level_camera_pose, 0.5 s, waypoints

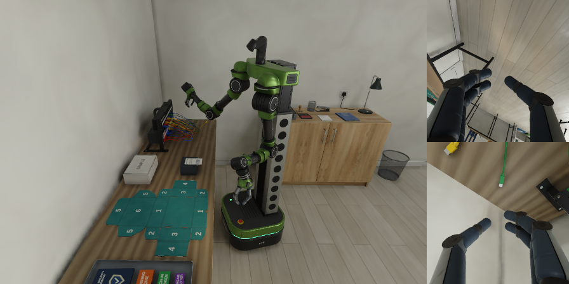R -233 734 2183, -19 93 31, -74 7 -67, 22, tips 0 -20 145, 12 19 147, -12 19 146. L 154 955 1058, -24 88 -42, 93 33 16, 22, tips 0 20 146, 12 -19 147, -12 -19 147. Base. Camera 1706, 0 46 89, 100 1 0
R442684796481593531426507433022t500500500i500500500m500500500 L538739514476588458593533516022t500500500i500500500m500500500 B500500500

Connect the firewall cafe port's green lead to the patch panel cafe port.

R442683795481593532426508433023i500501500 L538739514476588459593533516022 B501503500
